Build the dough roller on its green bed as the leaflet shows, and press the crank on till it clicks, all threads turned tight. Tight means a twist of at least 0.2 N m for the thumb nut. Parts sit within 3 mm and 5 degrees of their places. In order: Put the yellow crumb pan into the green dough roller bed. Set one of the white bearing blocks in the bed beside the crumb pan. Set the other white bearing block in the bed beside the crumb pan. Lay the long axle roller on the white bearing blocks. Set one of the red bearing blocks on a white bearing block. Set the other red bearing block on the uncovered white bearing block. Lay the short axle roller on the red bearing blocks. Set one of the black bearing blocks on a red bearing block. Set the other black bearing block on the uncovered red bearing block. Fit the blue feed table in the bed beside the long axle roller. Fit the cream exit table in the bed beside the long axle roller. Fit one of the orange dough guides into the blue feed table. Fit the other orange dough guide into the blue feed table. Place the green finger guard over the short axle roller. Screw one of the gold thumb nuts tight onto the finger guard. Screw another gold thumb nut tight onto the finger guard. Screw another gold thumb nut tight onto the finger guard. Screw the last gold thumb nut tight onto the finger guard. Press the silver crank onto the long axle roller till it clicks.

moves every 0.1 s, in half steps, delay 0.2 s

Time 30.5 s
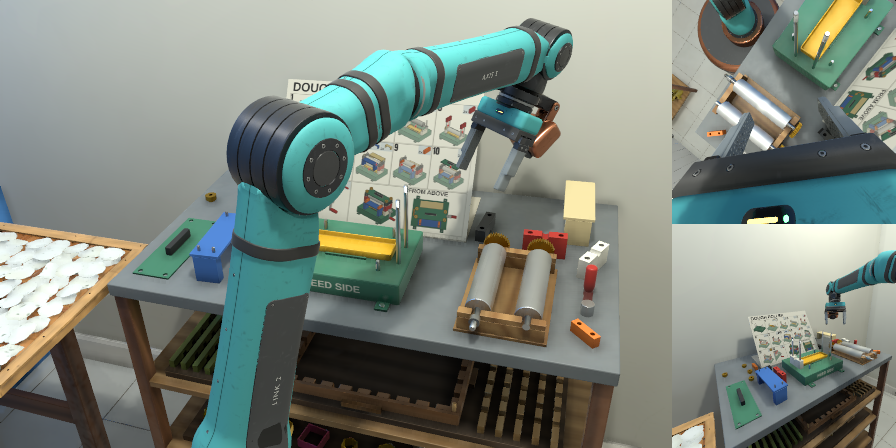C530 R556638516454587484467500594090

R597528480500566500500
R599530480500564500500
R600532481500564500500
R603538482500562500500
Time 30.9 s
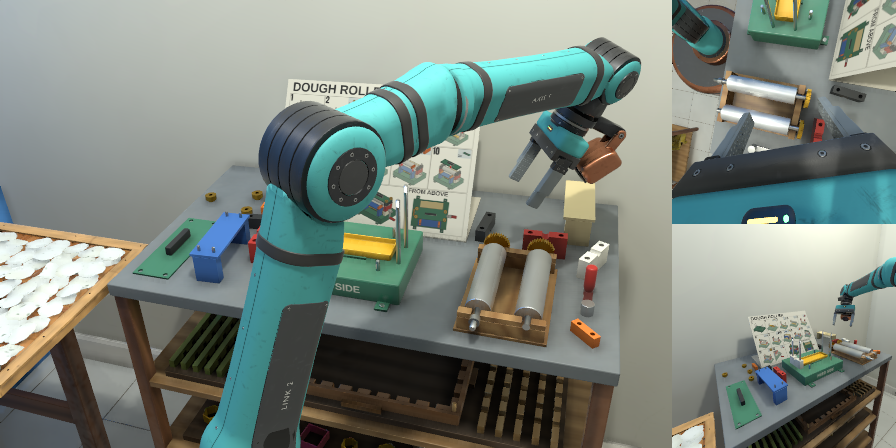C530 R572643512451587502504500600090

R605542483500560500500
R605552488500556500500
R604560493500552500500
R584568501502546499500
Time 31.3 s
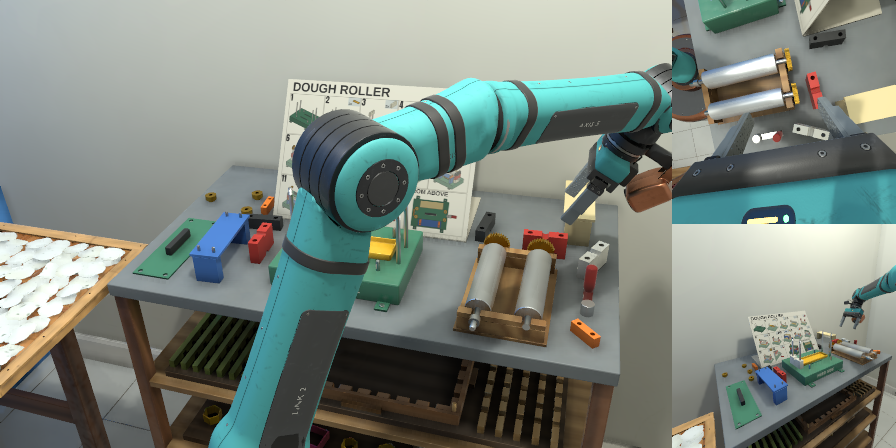C530 R592651509455587521543500590090

R556572509502536499500
R524564512502524499500
R502548514500512500500
R492526510
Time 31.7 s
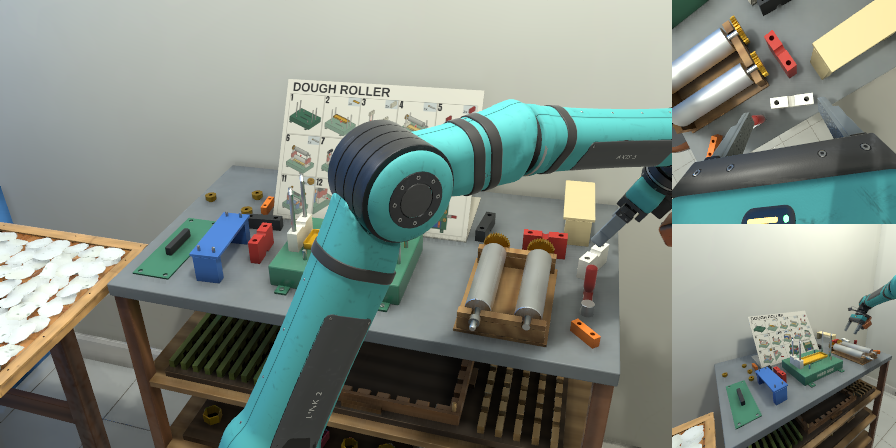C530 R606666510462586534567500574090

R493510504499502499500
hold
hold
hold
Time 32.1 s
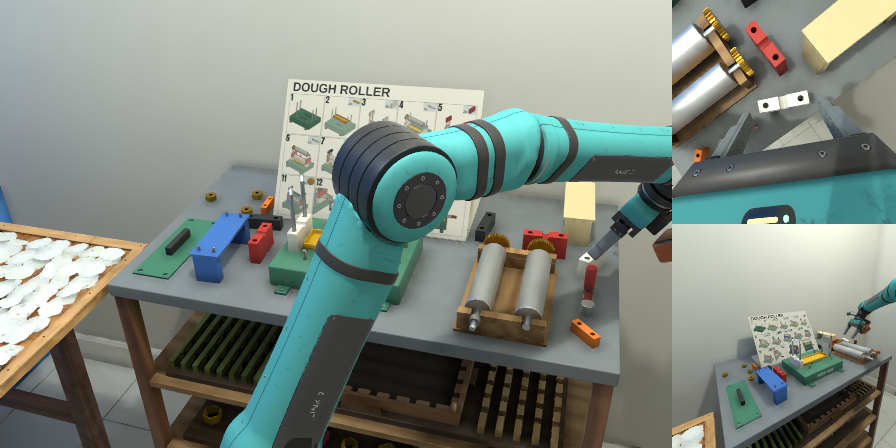C530 R606669512463587534569501572090

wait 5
R493504504
R487514510503500500500
R483526514
R483532514
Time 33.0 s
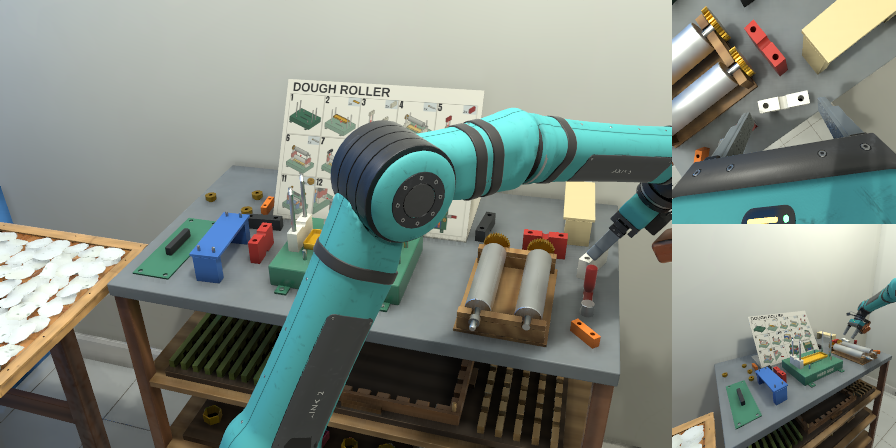C530 R605670512464587534569500572090

R484528510
R488520508
hold
hold
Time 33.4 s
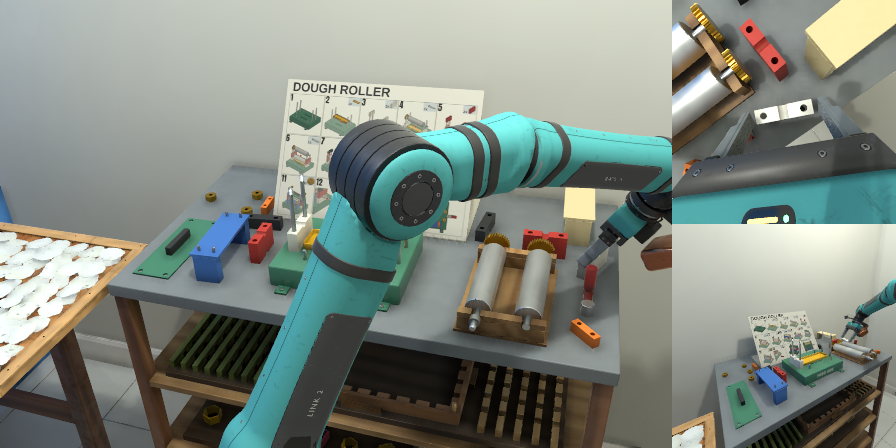C530 R602676515464586535569500572090

hold
R497496497500500500478
hold
hold
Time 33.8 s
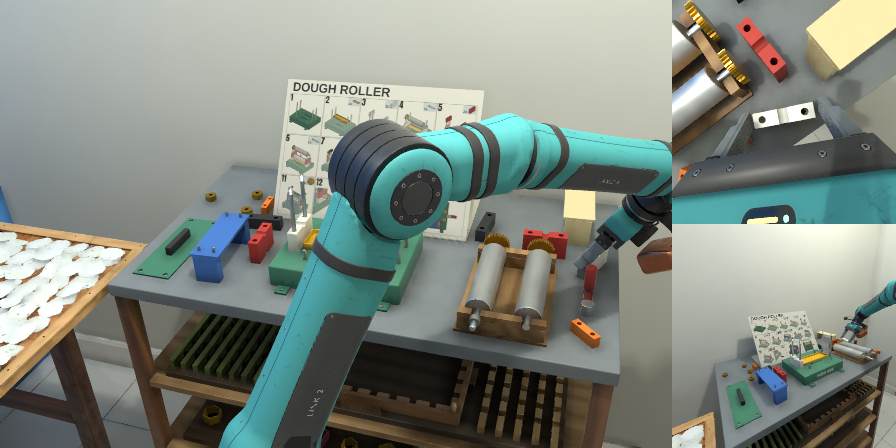C530 R602677515464586535569500572079

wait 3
R499480499
R496458498
R477422499500496500500
R455396499500492500500
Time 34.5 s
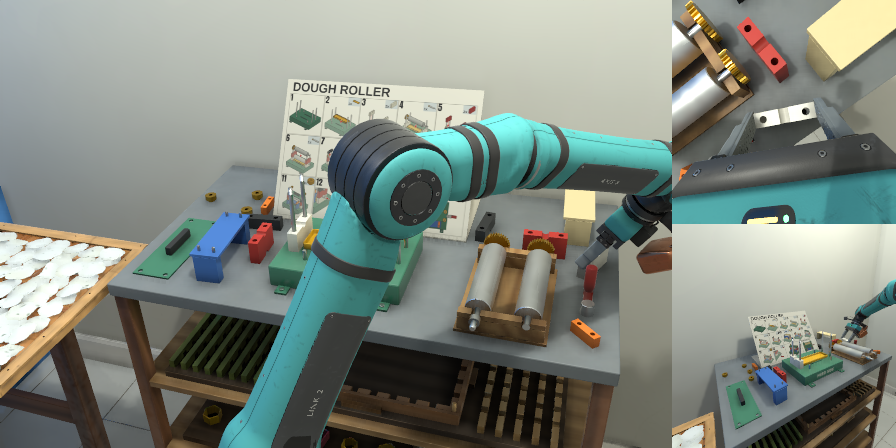C530 R602674515463586535569500572079

R422384499501488499500
R401388498500484500500
R384398498500482500500
R378406500500480500500
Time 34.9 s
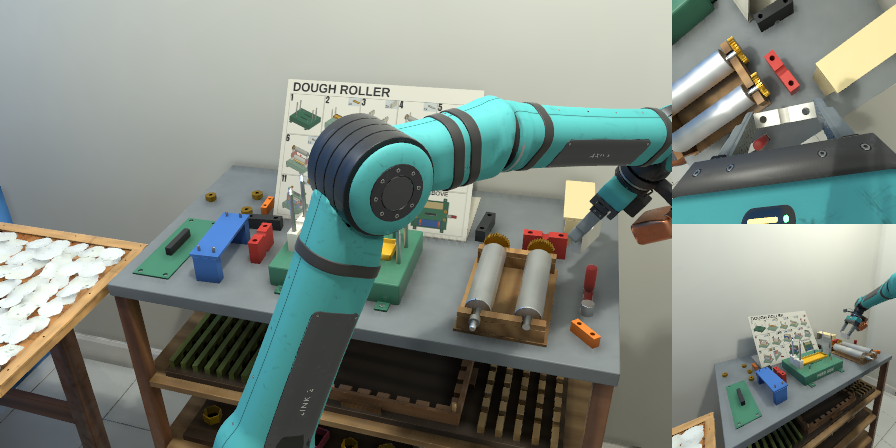C530 R590655515462586533564499577079

R370414500500480500500
R367418501500478500500
R364426499500478500500
R362430500500478500500
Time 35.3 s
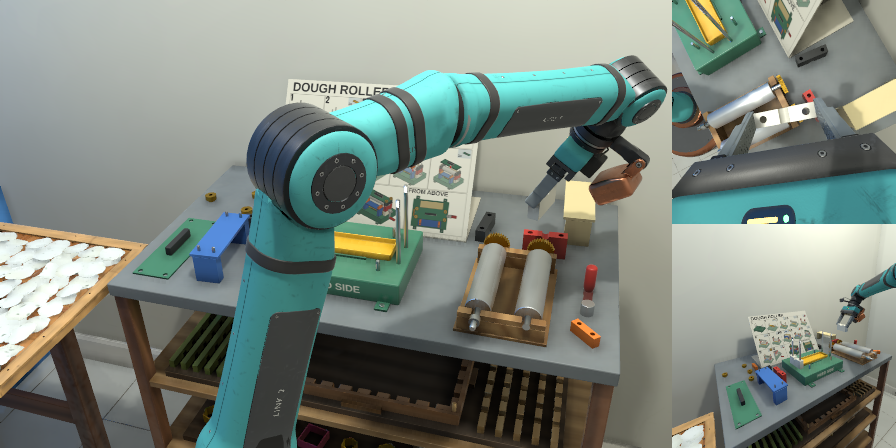C530 R569640516459587528555499583079

R358438500501478502500
R356444503501480502500
R354454503501482502500
R356468502500484500500
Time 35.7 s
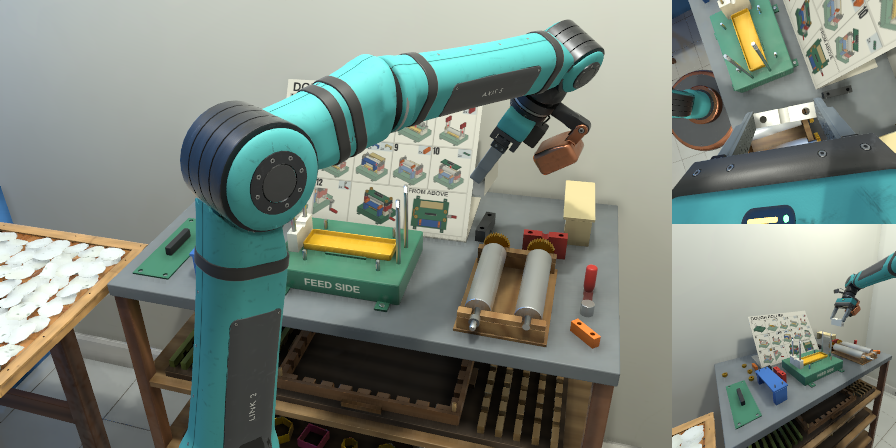C530 R540627516455587521541499591079

R377498502500488500500
R405526503501492502500
R446538503
R475534501500498500500
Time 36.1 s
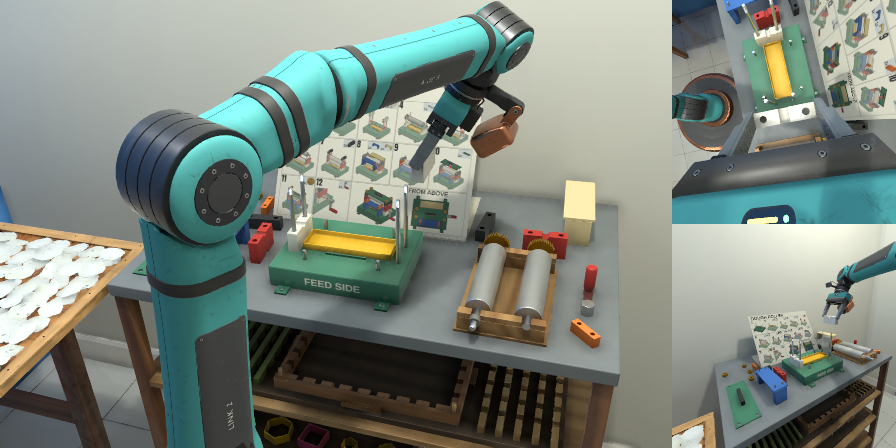C530 R519625517454587517534499594079

R493520498
hold
R499500498500500500500
hold
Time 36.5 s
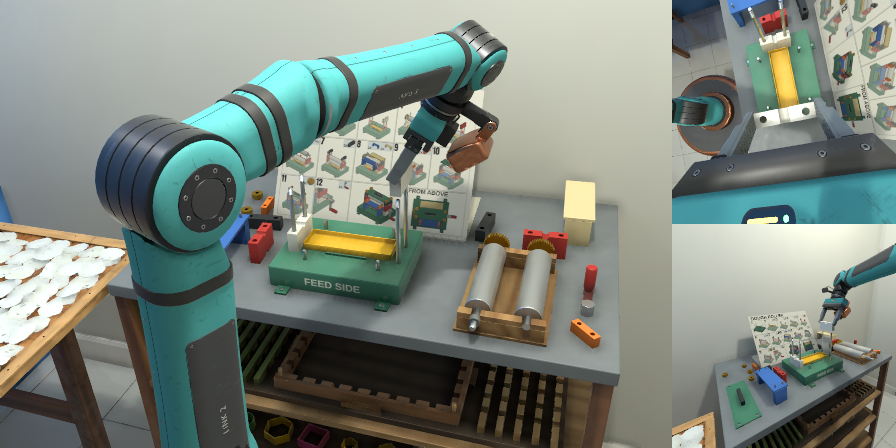C530 R514631517453587517533500594079

hold
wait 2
R497502497
R497506497
R497508497
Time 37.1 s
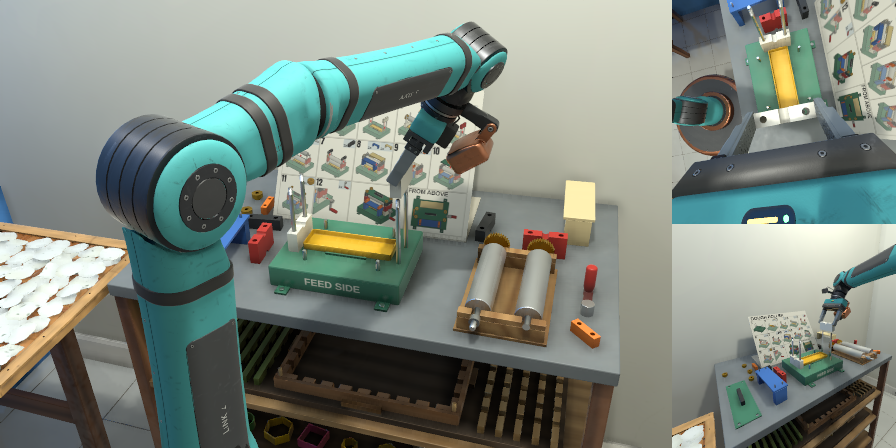C530 R514631517453587517533500594079

R497508499
R499510498
R499510498
R497510499501500502500
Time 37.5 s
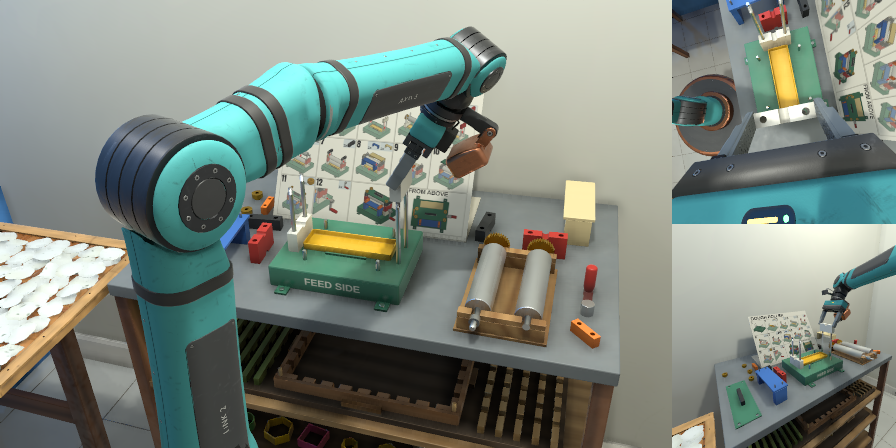C530 R514633517453587516533500594079

R497510497
R497510497
R497510499
R497510499
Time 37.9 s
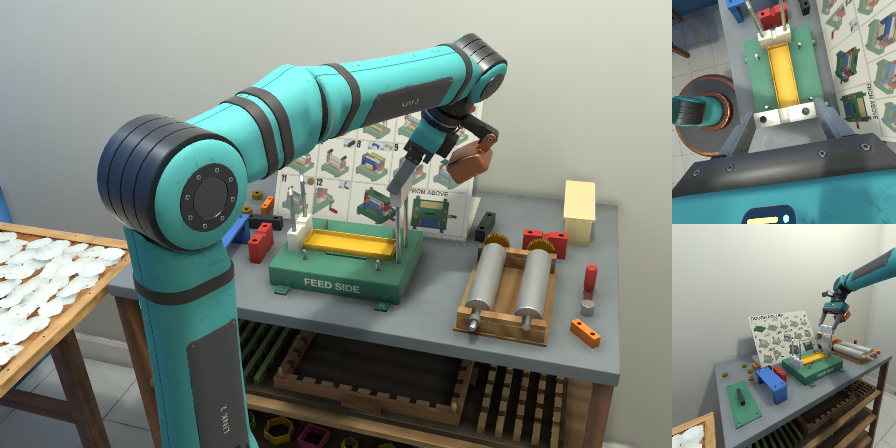C530 R514636517452586516533500595079

R497510499
R497498499
hold
hold
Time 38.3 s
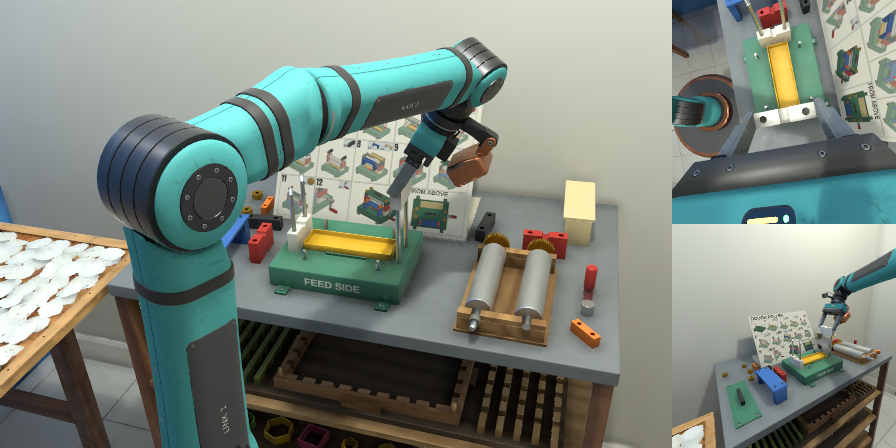C530 R514636517452586516533501594079

hold
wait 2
R501498497
R504498499
R503500497
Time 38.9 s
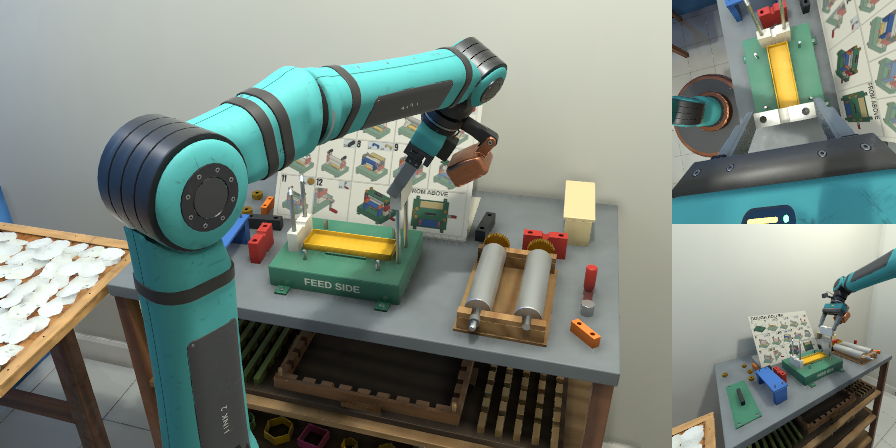C530 R514636517452586516533500594079

R498498494
R494498494
R490496497
R492498503
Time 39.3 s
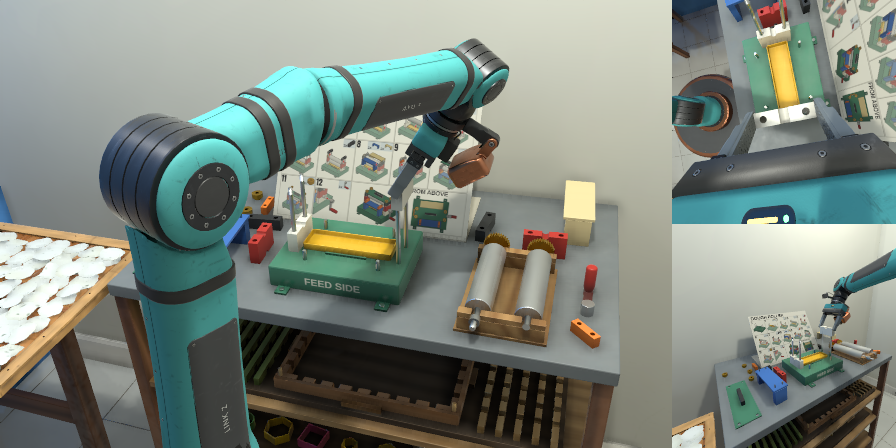C530 R515637517452586517533500594079

R495498504
R499498503
R499498498
hold
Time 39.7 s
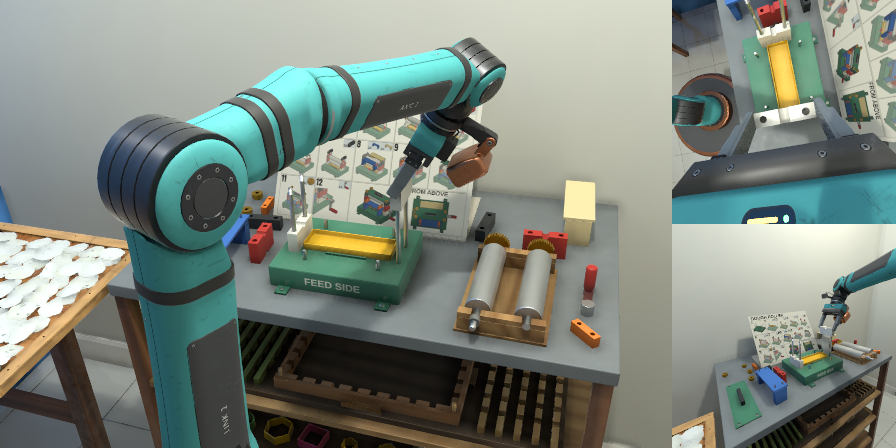C530 R514637517453587516533500595079

hold
hold
R497512499
R497530497
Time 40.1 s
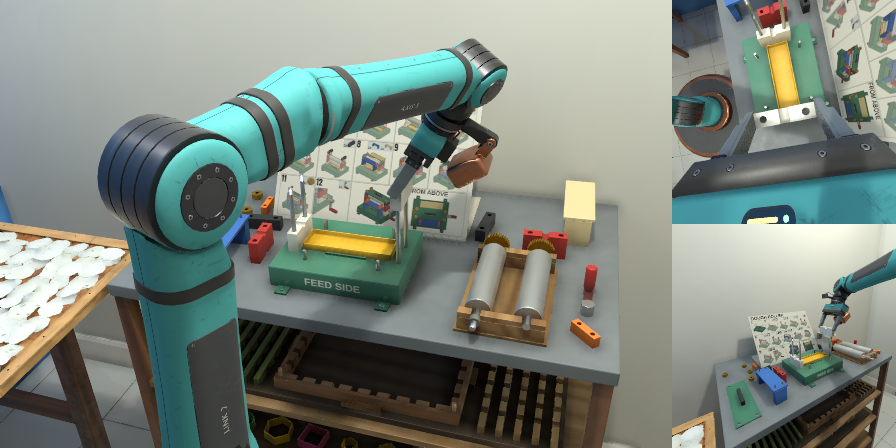C530 R514637517452586517533500594079

R497556497
R497576499
R499590498
R499592498
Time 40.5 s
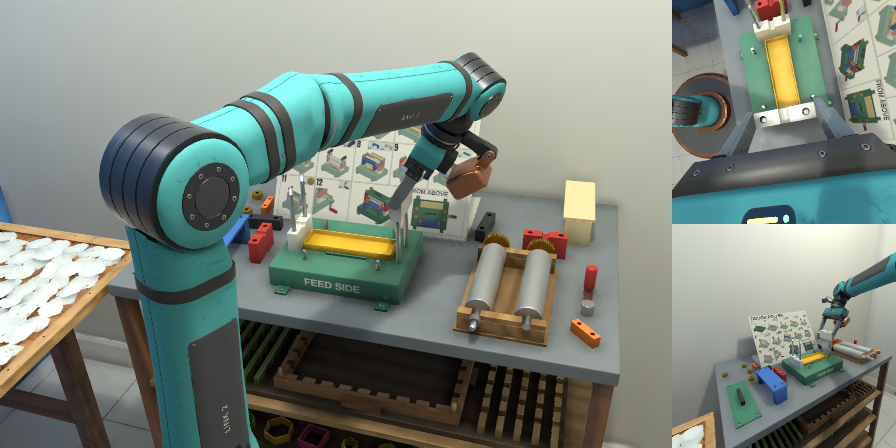C530 R514646517452586516533500595079

R499580496499500498500
R499564496
R497542499
R497526499
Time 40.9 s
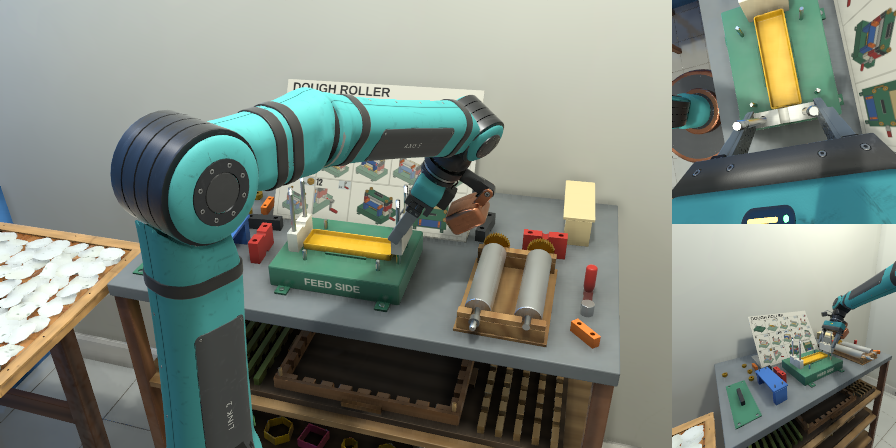C530 R514663517453587516532500595079

R499510498
hold
R499500498
hold
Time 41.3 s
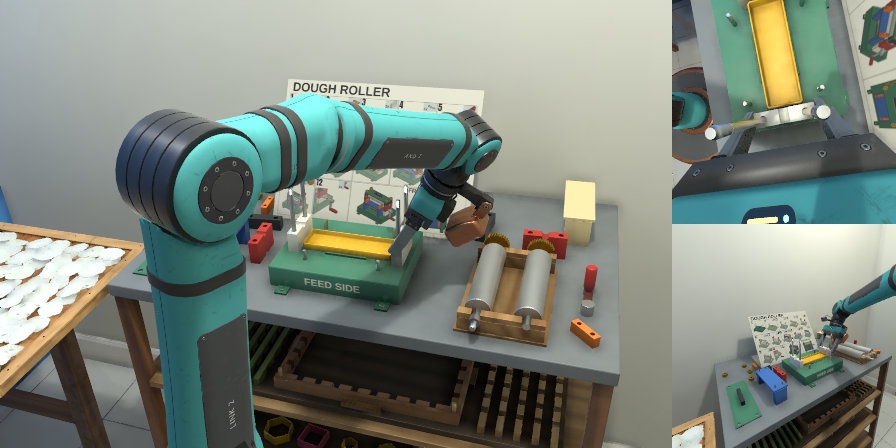C530 R514666517452586516532500595079

hold
R499498498500500500500
hold
hold
hold
R497498499500500500500
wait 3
R499498498500500500510
R499498498500500500508
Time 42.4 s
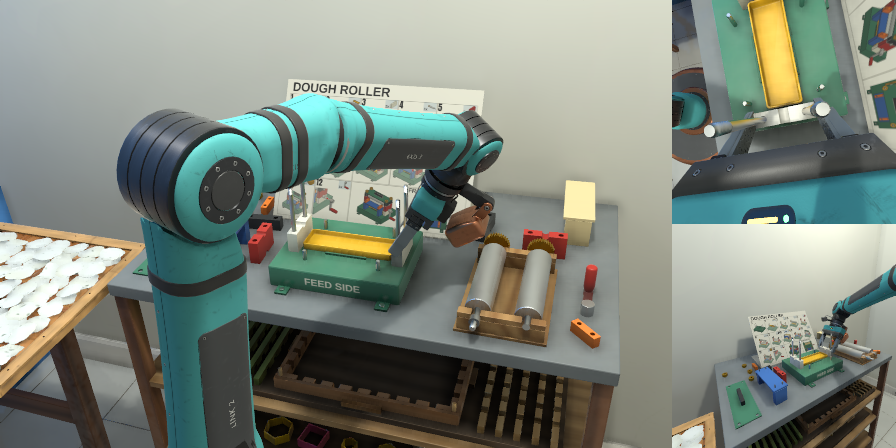C530 R514666517452586516532500595079

hold
hold
R499494496
R506482494499500498500
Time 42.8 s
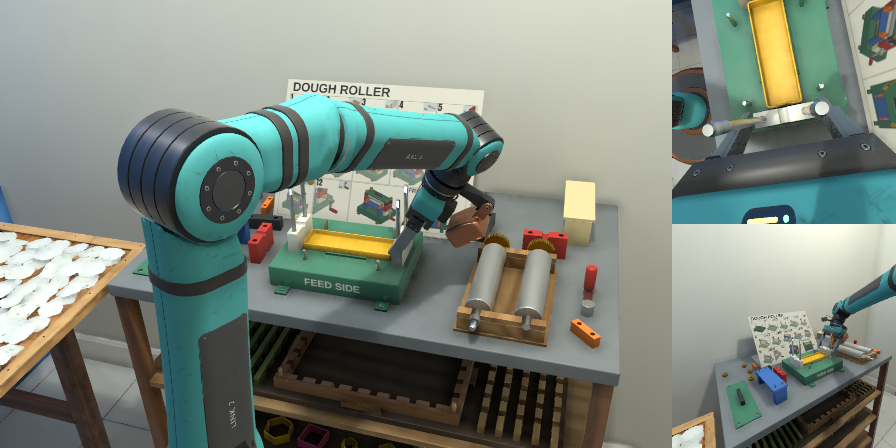C530 R515666517452586516532500595089

R518464492499502496500
R535436486498510494500
R550420480497522491500
R559428474491546482500
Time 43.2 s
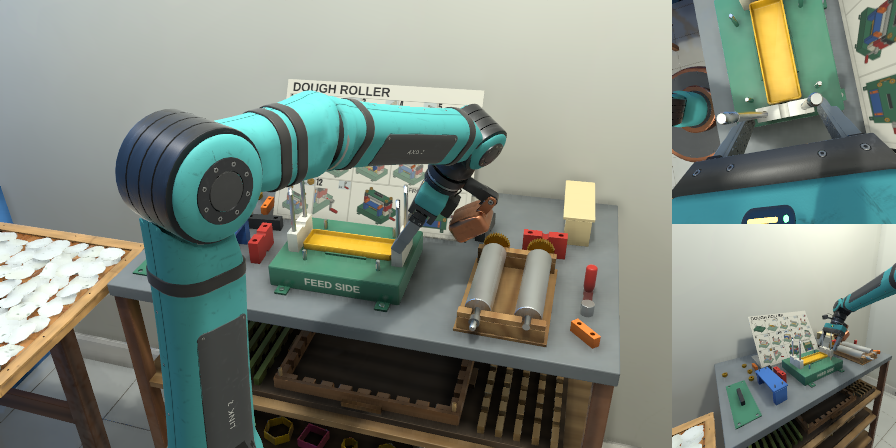C530 R518660516454587517534500594087

R561450470486564476500
R562468471479578472500
R561480472475582473474
R561488473472584477500
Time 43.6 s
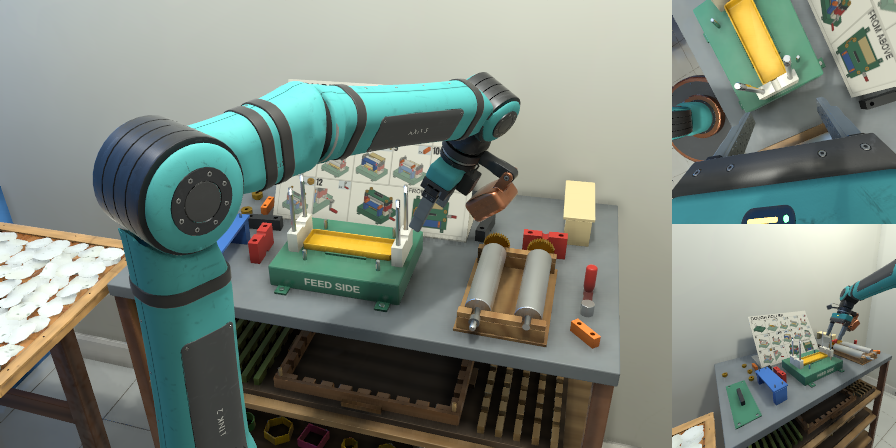C530 R531649510477595522570501571083

R561494473469584481500
R560500475465584484500
R558508477463584489500
R554520475462582494500
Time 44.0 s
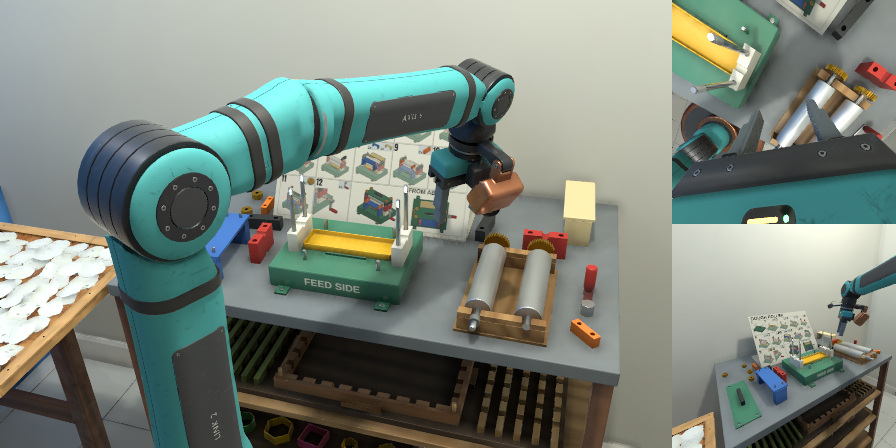C530 R541648506495599511595501531061

R549528476466578498500
R537538477470566501500
R523540482476552504500
R509536486484534503500
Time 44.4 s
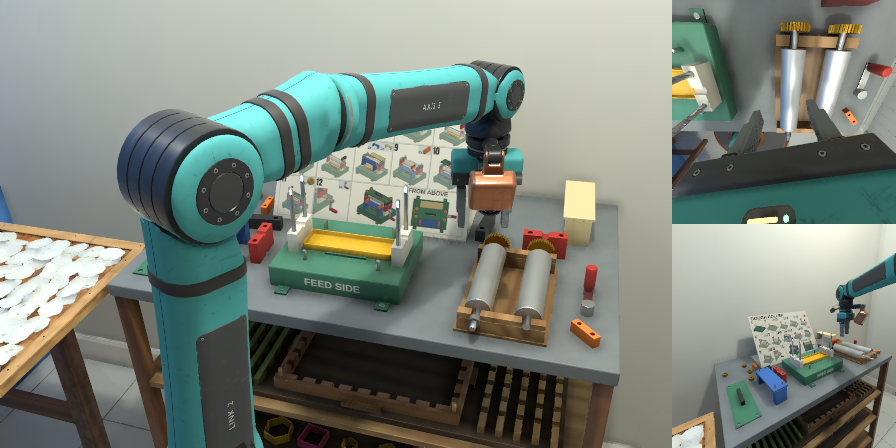C530 R551653502498599490598500481061

R502528491492518502500
hold
R499504496
R499498498500500500500
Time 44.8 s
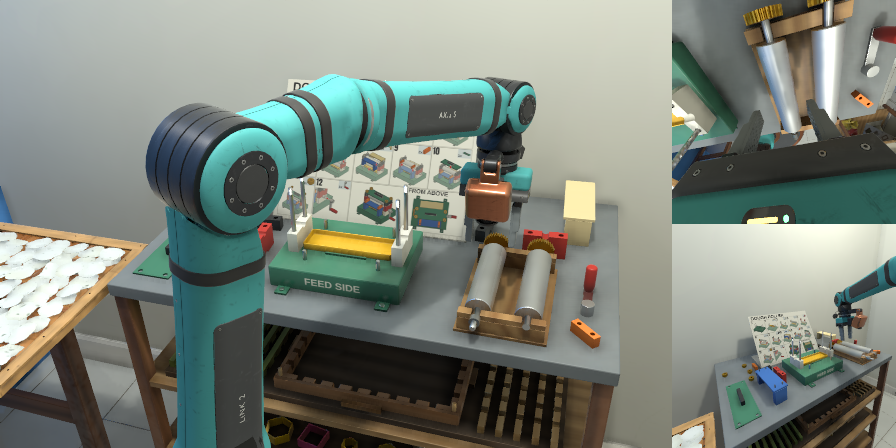C530 R552659501494598484594500465061

hold
hold
R496510495
R495526493
R494548489
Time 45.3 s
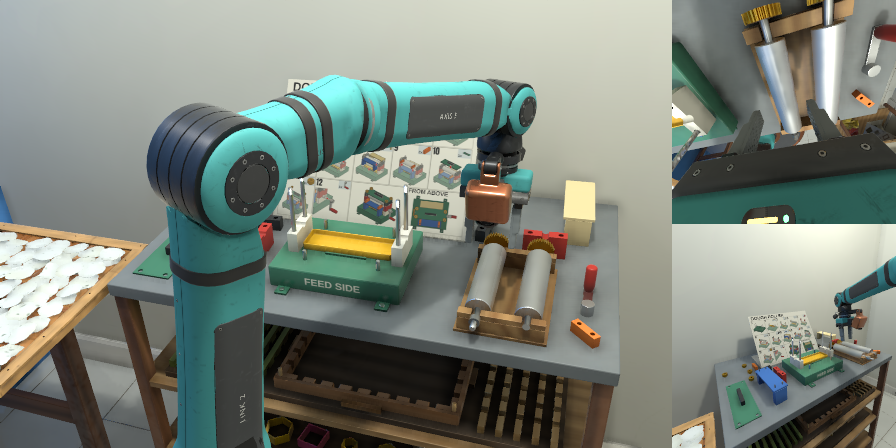C530 R552660500494598483594500465061

R495564487
R495566487500498500500
R494558489
R495542491
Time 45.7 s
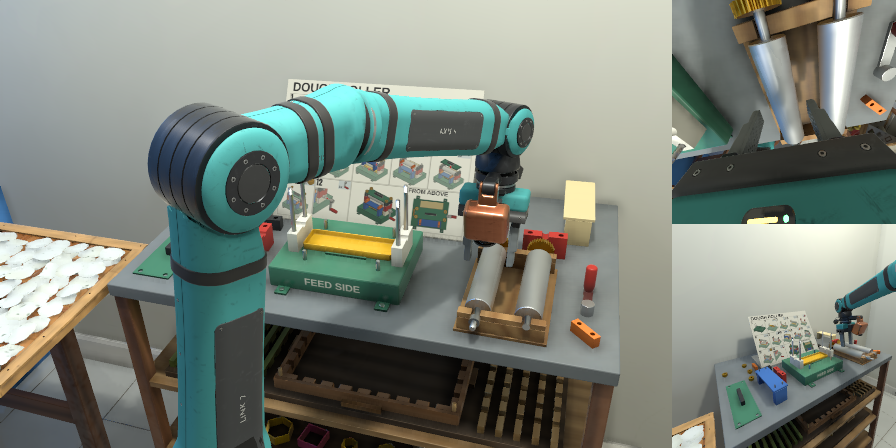C530 R551671499494598483594500465061

R495526493
hold
hold
hold
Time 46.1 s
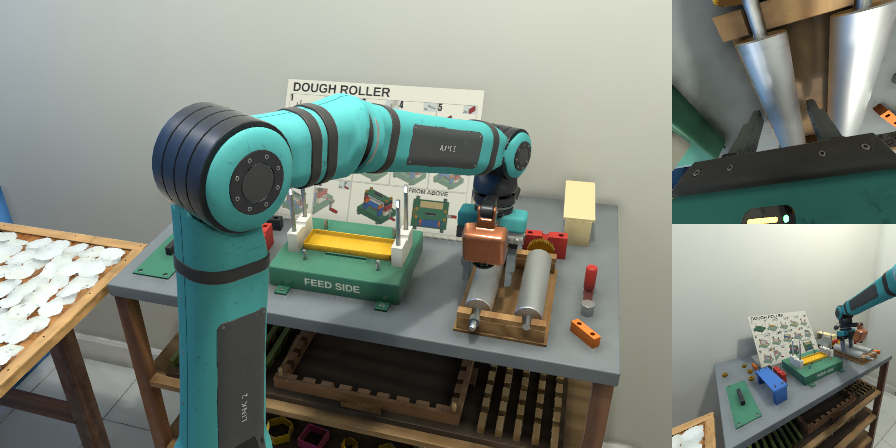C530 R551677497494598483594500466061

R499498498502500499472
hold
hold
hold
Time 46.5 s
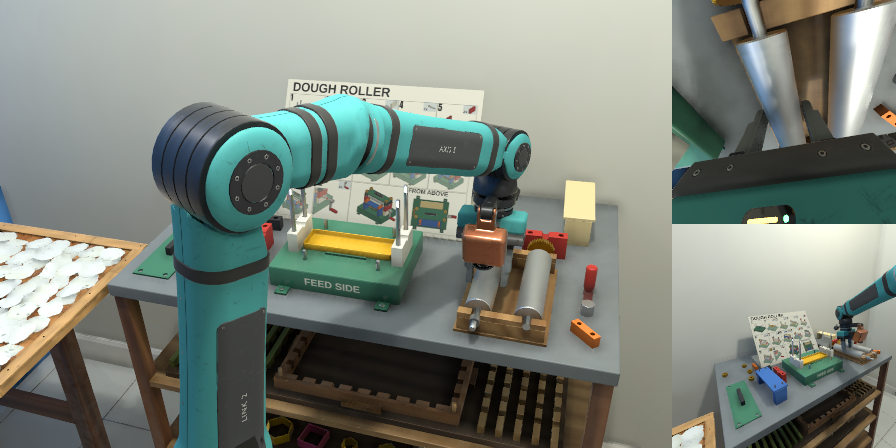C530 R551677498494598484594500466043

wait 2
R497482499
R497466499
R497438499
R496416499500494500500
R488392509500482500500
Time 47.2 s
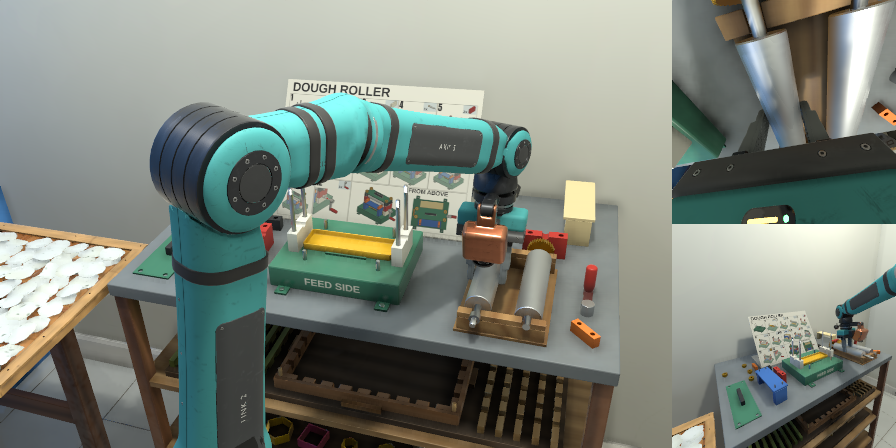C530 R551673498494598484594500466043

R479380518499466498500
R464380526499454498500
R454392530500448500500
R444404533500446500500
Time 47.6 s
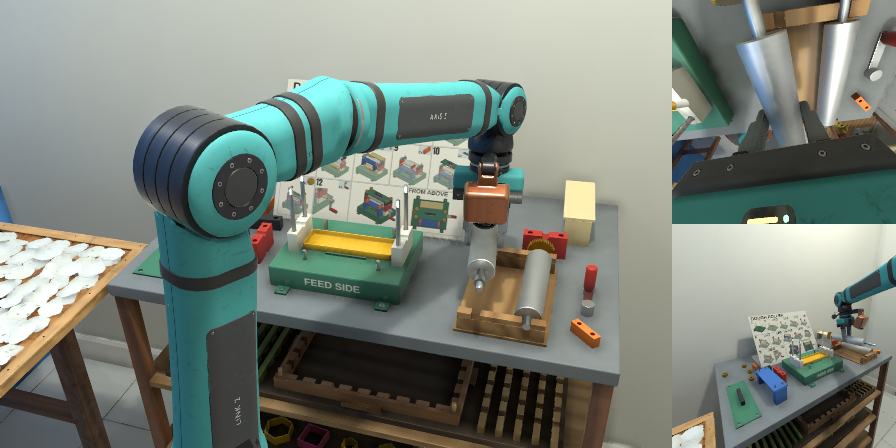C530 R546651501498598482599500489043

R440412534502442500500
R435418535502440500500
R431426536502438500500
R424432536500438500500
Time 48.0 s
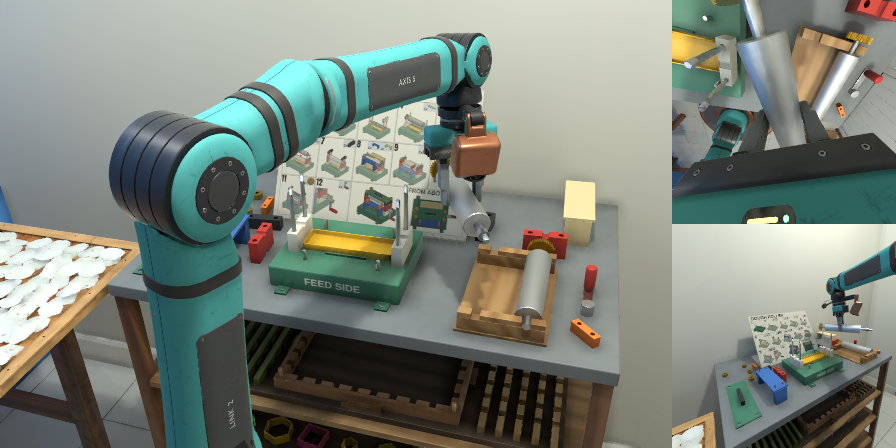C530 R537638507504598483598500522043

R421438534500438500500
R415446536500438500500
R411454536502440501500
R404464536502440501500
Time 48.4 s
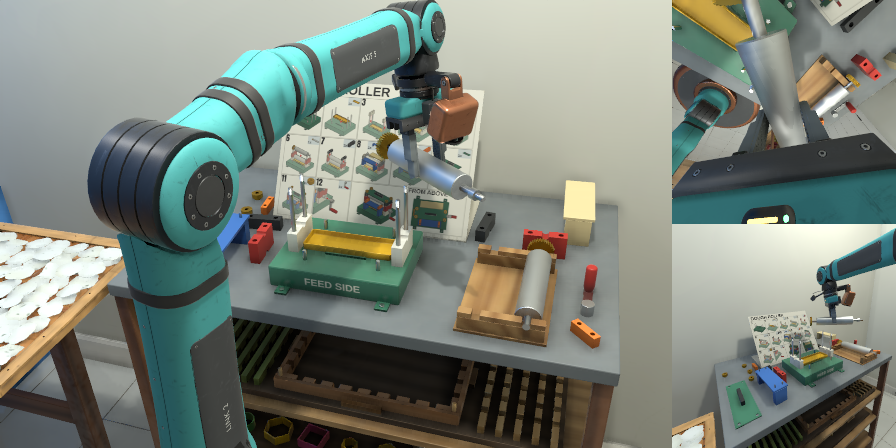C530 R522627514511598485580500559043

R401472534500442500500
R396490534500446500500
R399508532500452500500
R416530523501462502500
